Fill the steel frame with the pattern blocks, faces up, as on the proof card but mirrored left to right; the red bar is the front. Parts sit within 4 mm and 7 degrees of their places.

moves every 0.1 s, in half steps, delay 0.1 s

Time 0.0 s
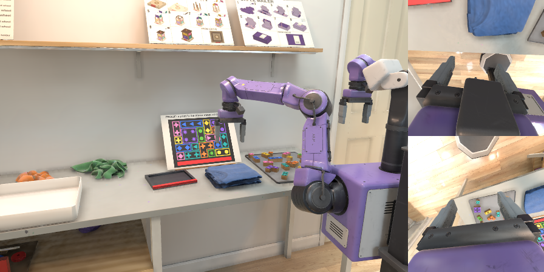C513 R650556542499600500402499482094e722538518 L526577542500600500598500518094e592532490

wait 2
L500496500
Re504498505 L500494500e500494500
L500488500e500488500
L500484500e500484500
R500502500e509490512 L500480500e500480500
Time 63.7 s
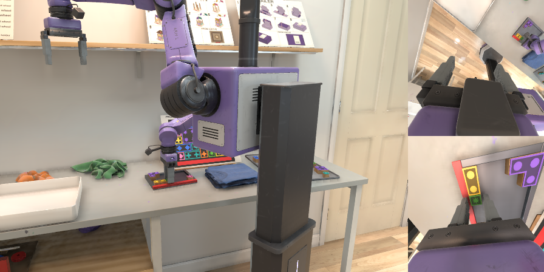C513 R461626560500600500457500590034e529529589 L393500485500600500572500570094e476456479

R555440530500510500500
R585442546500514500500
R607452559500516500500
R624464569500520500500
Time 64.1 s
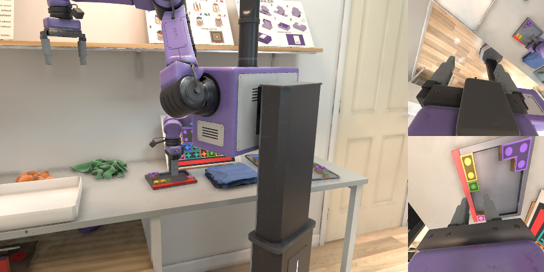C513 R469617564499600500462500592034e539522597 L393500485500600500572500570094e476456479

R630476573499520498500e630474556
R632486579499520498500
R631494579499520498500
R631498581499520498500
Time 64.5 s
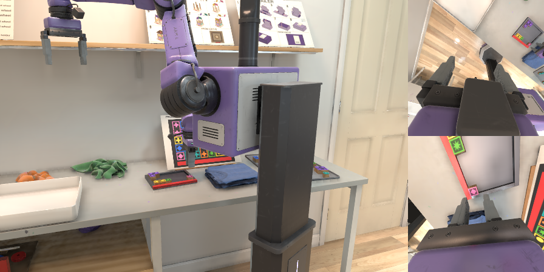C513 R489613575499600500471500596034e560518604 L393500485500600500572500570094e476456479

R630502584499520498500
R628502585499520498500
R627502587501520497500
R625502588501522497500
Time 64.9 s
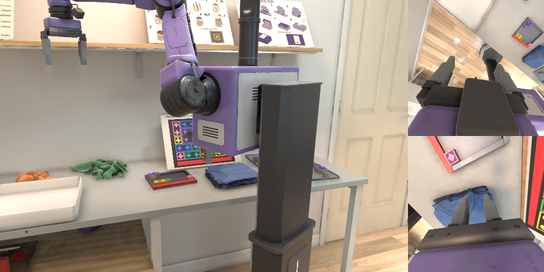C513 R509613588499600500482500598034e583516605 L393500485500600500572500570094e476456479

R624500591501522497500
R623502593499520498500
R621502594499520498500
R620502597499520498500
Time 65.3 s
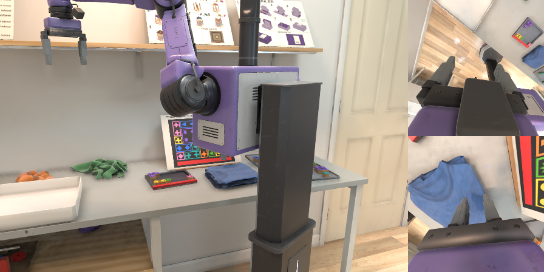C513 R528612602499600500493500600034e604517600 L393500485500600500572500570094e476456479

R619502599502520499500
R618502602502520499500
R616502602501520497500
R614502603499520498500
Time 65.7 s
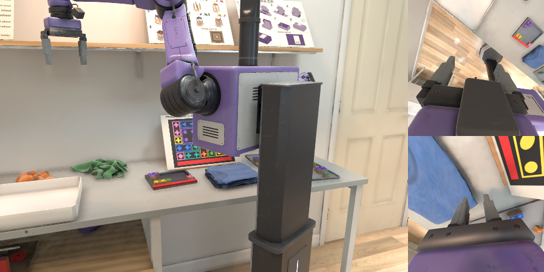C513 R546612617499600500503500600034e620522591 L393500485500600500572500570094e476456479

R613502606499520498500
R612502608499520498500
R610502609501520497500
R609500612502522499500
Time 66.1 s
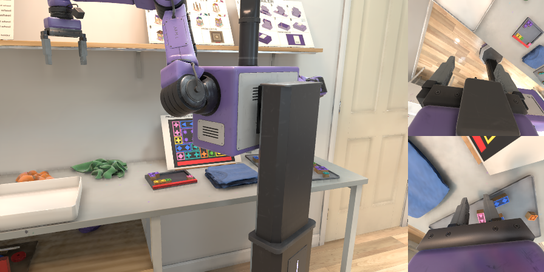C513 R563613632499600500514501599034e625525586 L393500485500600500572500570094e476456479

R605500613502522499500
R604500616500520500500
R599502614500520500500
R594506611501520497500
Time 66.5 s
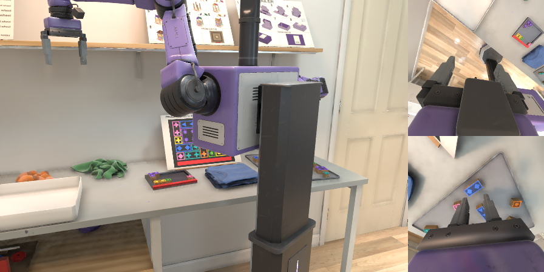C513 R580613650499600499525501597034e623524587 L393500485500600500572500570094e476456479

R585514600501518497500e442482544
R574520589502516499500e434490545
R558528571502514499500e436502540 Le499504498
R542532557
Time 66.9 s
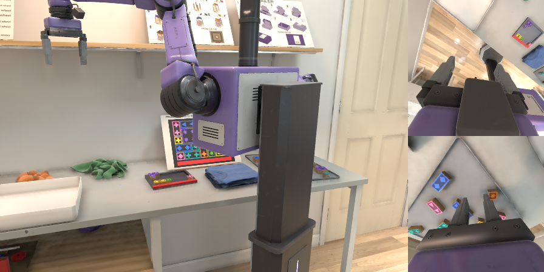C513 R593615665500600499534501594034e614522595 L393500486500600500572500570094e476456479

R526534539502508499500
R516532524
R509526512
R504516505
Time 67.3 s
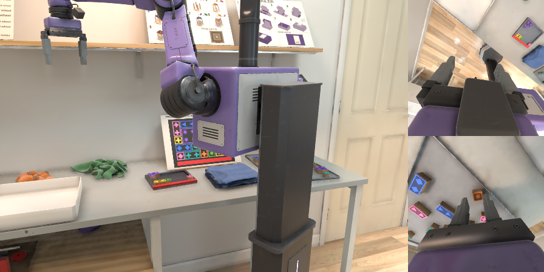C513 R598620671500600499538501592034e607524599 L393500486500600500572500570094e476456479

hold
hold
R500502500
hold
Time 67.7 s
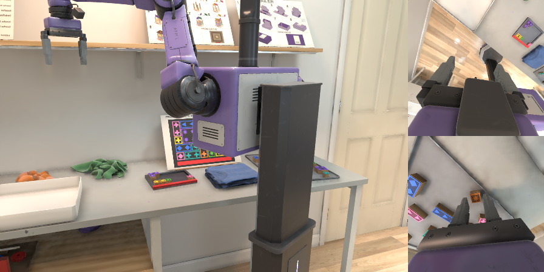C513 R598622671500600500539500592034e606525599 L393500485500600500572500570094e476456479

hold
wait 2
R502512499
R501524497
R501530497
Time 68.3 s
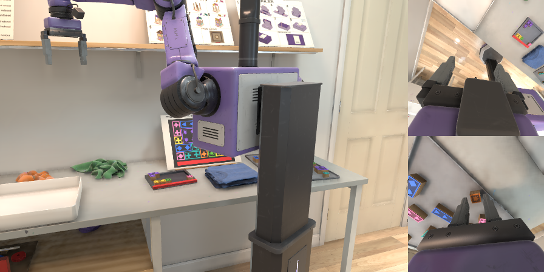C513 R598623671500600500539500592034e605526599 L393500485500600500572500570094e476456479

R499526498
hold
hold
hold
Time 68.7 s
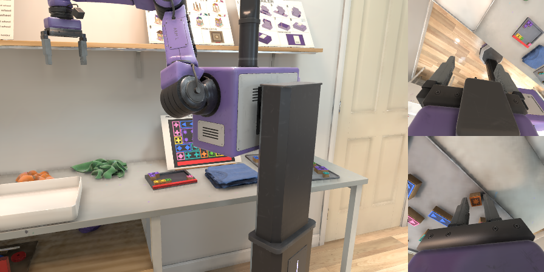C513 R598626671500600500538500592034e604527600 L393500486500600500572500570094e476456479

hold
R500500500500500500493
hold
hold
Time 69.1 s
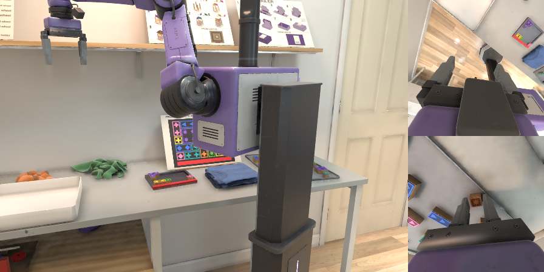C513 R598627671500600500538500592027e604527600 L393500485500600500572500570094e476456479

R500500500500500500493
hold
R500500500502500499493
R500496500
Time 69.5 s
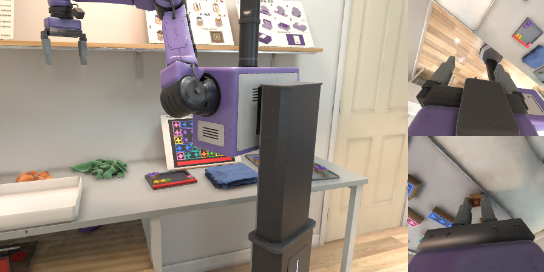C513 R598627671500600500538500592024e604527600 L393500485500600500572500570094e476456479

R500482500
R499464496500500500504
R493442488
R483428472498504501500
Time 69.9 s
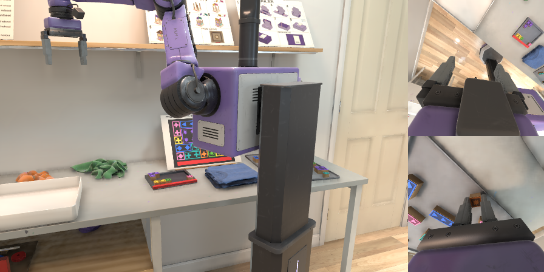C513 R598622671500600501538499592024e607525599 L393500486500600500572500570094e476456479

R464424448498508501500
R444428423498512501500
R423444404500514500500
R410458392500516500500
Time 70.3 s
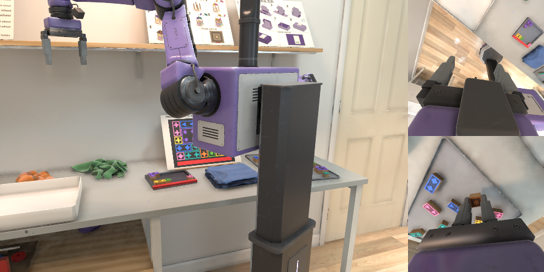C513 R591611661500600500543500590024e621523590 L393500485500600500572500570094e476456479

R401472386500516500500
R399484385500516500500e534518467
R397492386498516501500
R396496389498518501500
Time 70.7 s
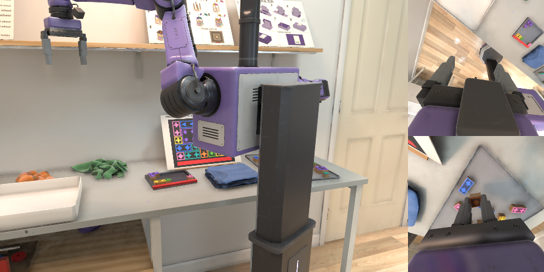C513 R575608644500600501551499586024e628527583 L393500485500600500572500570094e476456479

R394498391498518501500
R391500395498518501500
R390500397498516501500
R387502399498516501500
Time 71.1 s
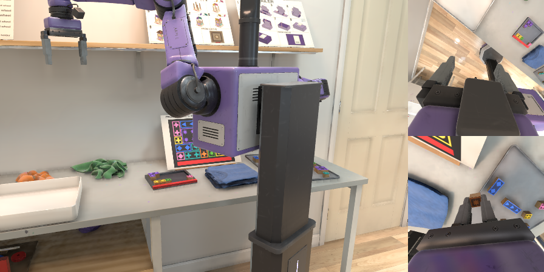C513 R559608628500600501559499581024e626526585 L393500485500600500572500570094e476456479

R386500403498516501500
R385500406498518501500
R382500409498518501500
R381500412498518501500
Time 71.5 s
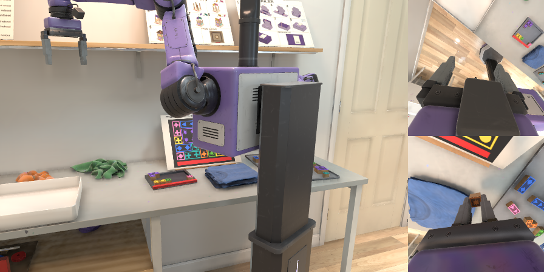C513 R541608614500600500566499575024e615520594 L393500485500600500572500570094e476456479

R378502415500516500500
R375500418498516501500
R371500420499516503500
R370500422499516503500
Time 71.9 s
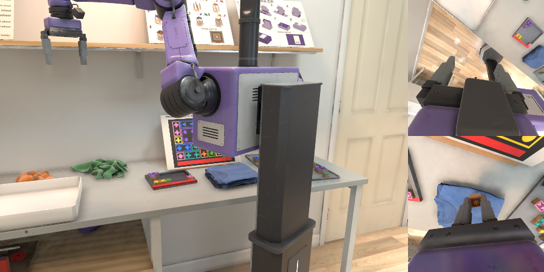C513 R522608602501600500572499569024e595514603 L393500485500600500572500570094e476456479

R367500426499516503500
R367502430498516501500
R364500434498518501500e358516500
R360500435498518501500
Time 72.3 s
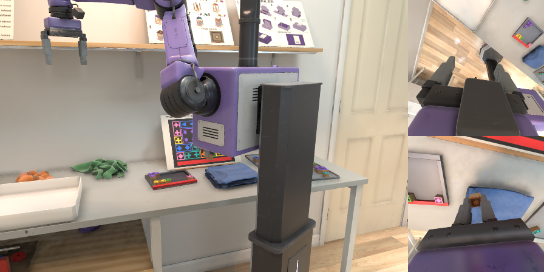C513 R501608592501600500578499562024e573513606 L393500485500600500572500570094e476456479

R357500438501518502500
R356500441501516502500
R356500445501516502500
R355500448499516503500
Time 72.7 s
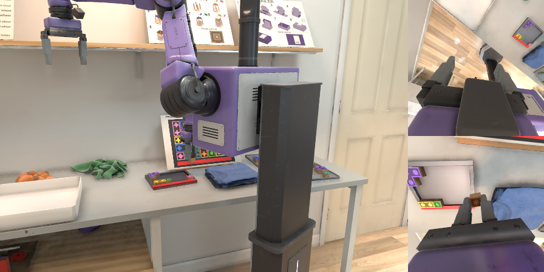C513 R479608583501600501583499555024e552516602 L393500485500600500572500570094e476456479

R359506453499518503500
R365512457499516503500
R381524466499516503500
R398534471501512502500
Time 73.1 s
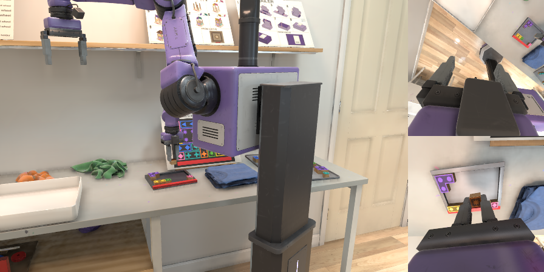C513 R458609577501600500588499547024e533521593 L393500485500600500572500570094e476456479

R420542478501510502500
R440544485501508502500
R461542489
R476536494
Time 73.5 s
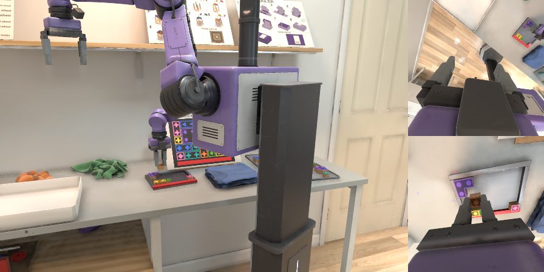C513 R448615574501600500590499543024e525527586 L393500485500600500572500570094e476456479

R488526498
R496516500
hold
hold
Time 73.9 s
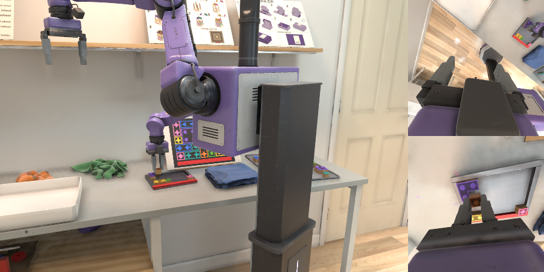C513 R446619574500600500590500543024e523531583 L393500485500600500572500570094e476456479

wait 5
R499502503
R499504503
R499510503
R498516501
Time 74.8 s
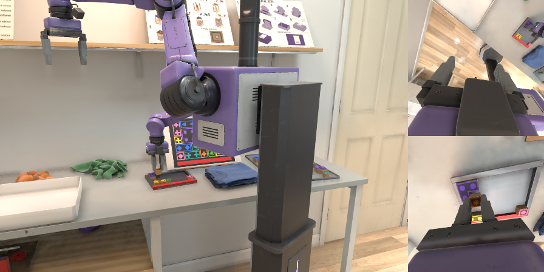C513 R446620574500600500590500543024e522531582 L393500485500600500572500570094e476456479

R496516501
R496516501
R496516501
R498518501
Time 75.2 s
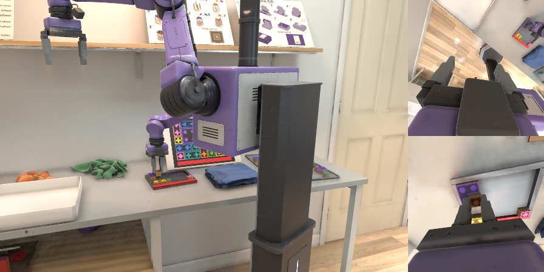C513 R445622575500600500590500543024e522533581 L393500485500600500572500570094e476456479

R500516500
R500512500
hold
R500504500
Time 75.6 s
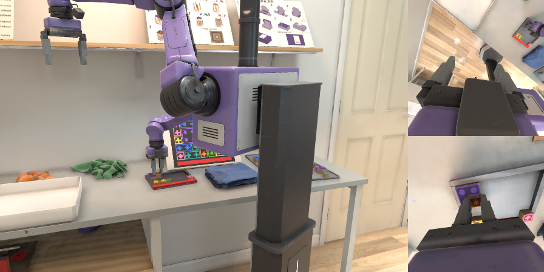C513 R445625575500600500590500543024e521535580 L393500485500600500572500570094e476456479

hold
hold
hold
R500500500500500500510
hold
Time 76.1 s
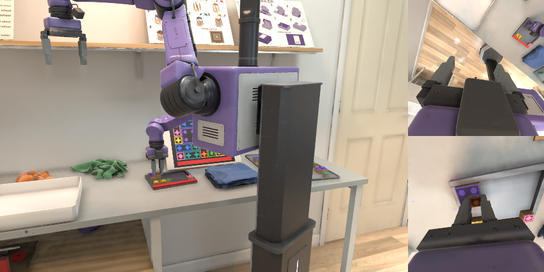C513 R445625574500600500590500543024e521535580 L393500485500600500572500570094e476456479

hold
hold
R500494500
R502482499
R510468504500502500500
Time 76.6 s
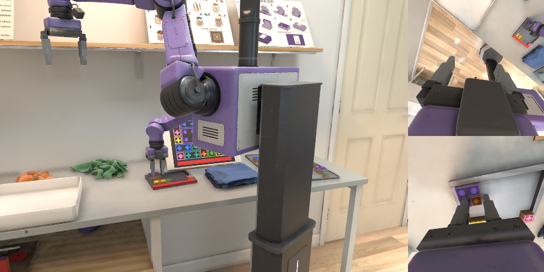C513 R445625574500600500590500543034e521534580 L393500485500600500572500570094e476456479

R527456515500506500500
R554450528500510500500
R583450542500516500500
R609456552500518500500
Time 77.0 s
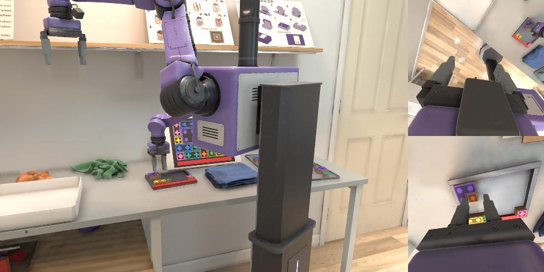C513 R450618577500600500592500540034e528528588 L393500485500600500572500570094e476456479

R624466556500522500500
R634478555497522499500
R637488551497522499500
R640494548499522498500
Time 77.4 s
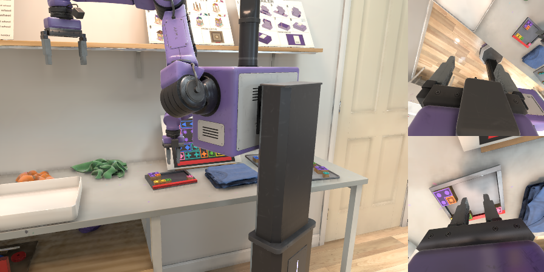C513 R468613585499600500596501529034e546522600 L393500486500600500572500570094e476456479

R638498544499522498500
R638500540499522498500
R638500533499522498500
R640502528499522498500
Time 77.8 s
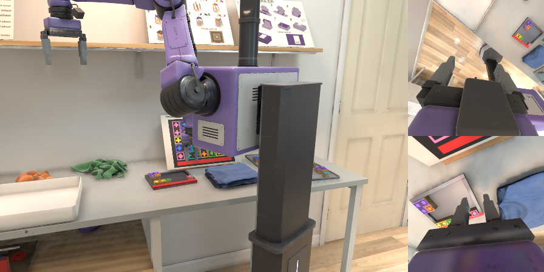C513 R490613592499600500598501518034e566519605 L393500485500600500572500570094e476456479

R641502524499522498500
R639502520499522498500
R640502517499522498500
R641500513499522498500
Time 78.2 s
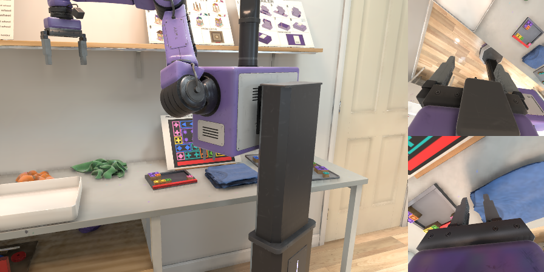C513 R511613595499600500600501506034e588518605 L393500485500600500572500570094e476456479

R641502509499522498500
R641500502499522498500
R640502496499522498500
R641502491499522498500
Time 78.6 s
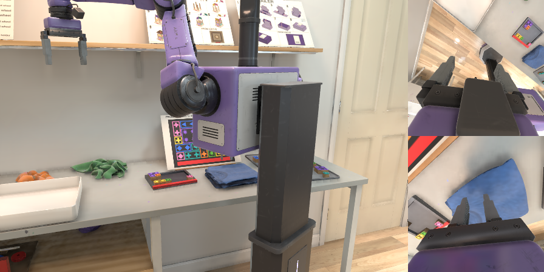C513 R533612596499600500600501495034e611521596 L393500486500600500572500570094e476456479

R641502487501522497500
R642502483501522497500
R644502477501522497500e627542338
R644502473499522498500e609518330
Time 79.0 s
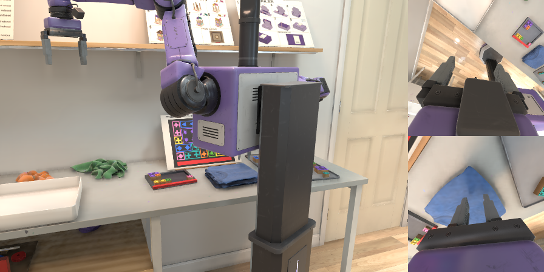C513 R554612594499600500599501483034e634529575 L393500486500600500572500570094e476456479

R645502470499522498500e589502323
R644504467501522497500e568484325
R637508465501522497500
R626514465501522497500
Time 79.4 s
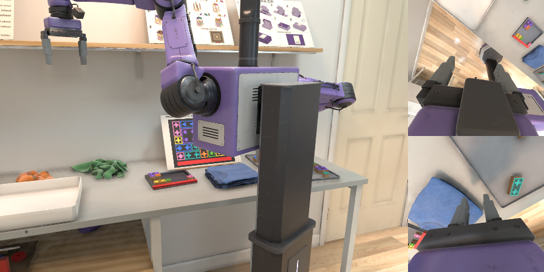C513 R575613589499600500596501471034e646528548 L393500485500600500572500570094e476456479

R610522467499520498500e516458393
R588530474499516498500e506454435
R567536478499512498500e502452473
R545536484e499466498
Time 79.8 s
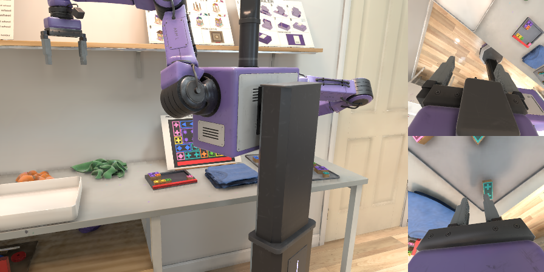C513 R592616584499600500592501462034e648522534 L393500485500600500572500570094e476456479

R529532491e499474513
R516524496e499480520
Re498486518
R502508499
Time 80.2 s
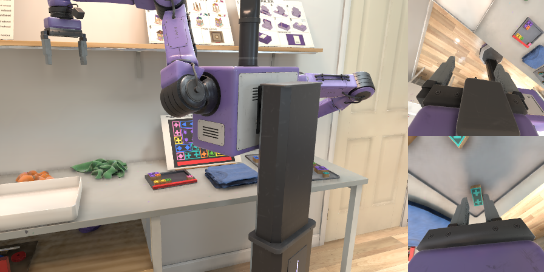C513 R597621582500600500592500460034e648518536 L393500485500600500572500570094e476456479

hold
hold
hold
R499516498
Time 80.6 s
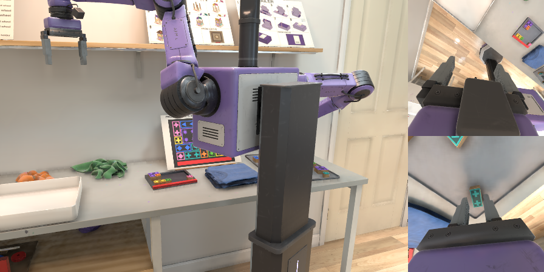C513 R597622582500600500592500460034e648518537 L393500485500600500572500570094e476456479

R499532496
R499536496
R499530498
hold
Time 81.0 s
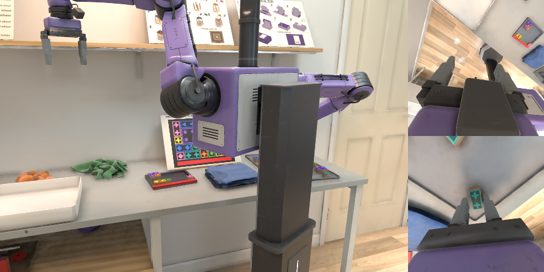C513 R596626582500600500592500460034e648520539 L393500485500600500572500570094e476456479

R499508498
R499502498
hold
hold
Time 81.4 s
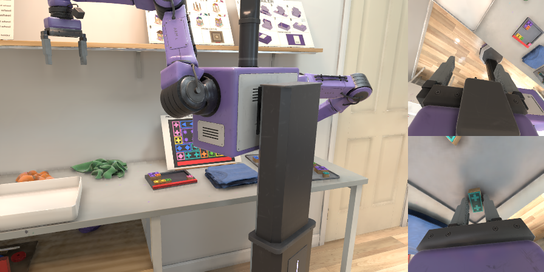C513 R596627582500600500592500460034e648521539 L393500485500600500572500570094e476456479

R500500500500500500493
hold
hold
R500500500500500500493
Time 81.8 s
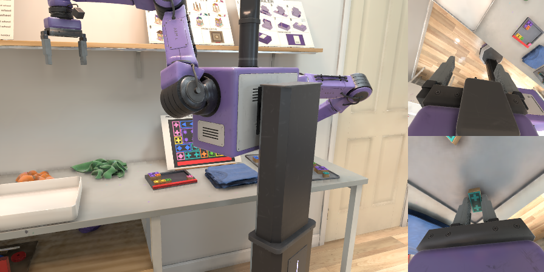C513 R596628582500600500592500460027e648521539 L393500485500600500572500570094e476456479

hold
hold
R500496500500500500493
R500482500
R498464501
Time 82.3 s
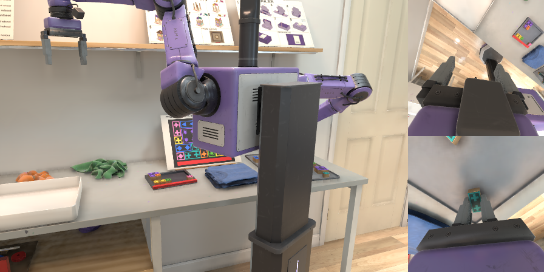C513 R596627582500600500592500460024e648521539 L393500485500600500572500570094e476456479

R488442509500494500500
R474426521500486500500
R445420541500470500500
R422424559499458498500e488492582
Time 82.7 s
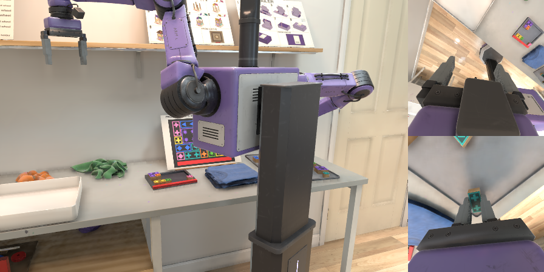C513 R594619584500600500593500463024e648518537 L393500485500600500572500570094e476456479

R398440573499446498500e476508624
R383456579500440500500e461516645
R374474578500438500500
R372484572501436502500
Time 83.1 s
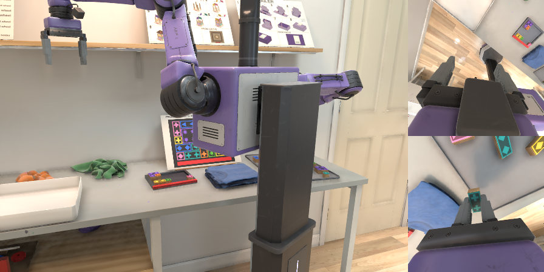C513 R577609596500600500600500494024e643519559 L393500486500600500572500570094e476456479

R374492561501436502500
R374496552501438502500
R376498541501438502500
R378498533501438502500
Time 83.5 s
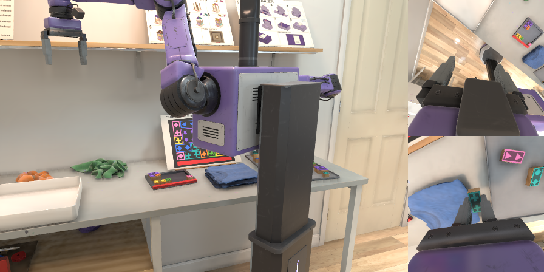C513 R558608606500600499596500528024e631522579 L393500485500600500572500570094e476456479

R378498523501436502500
R381498515503436501500
R383498503502436499500
R385498496500438500500
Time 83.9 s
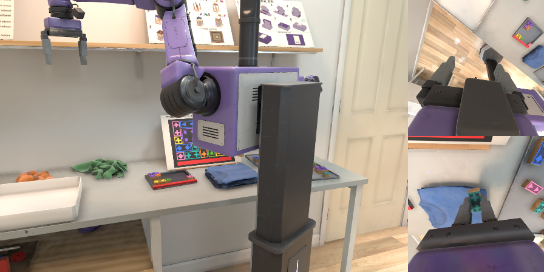C513 R539608609500600500581500559024e616524593 L393500486500600500572500570094e476456479

R385498486500438500500
R386500479501438502500e397510545
R388500467501438502500e401512537
R391500457501436502500
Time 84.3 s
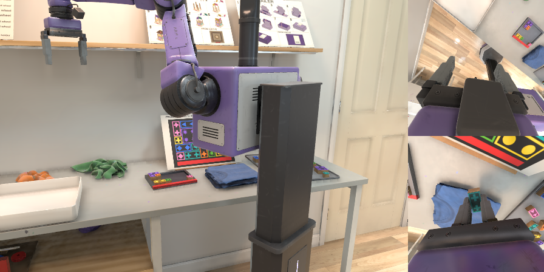C513 R522608607501600500557500582024e600525601 L393500486500600500572500570094e476456479

R391498447501436502500
R394498439501436502500
R395498430500438500500
R395500421500438500500
